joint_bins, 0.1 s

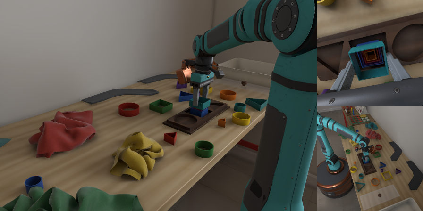R joints 61 -5 115 0 70 -42, 314 -463 70, 0 0 -100, 34 94 0, 63. Camera 161 527 462, 29 -87 -39, -94 -33 3

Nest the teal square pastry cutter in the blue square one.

128 129 130 128 125 128 142
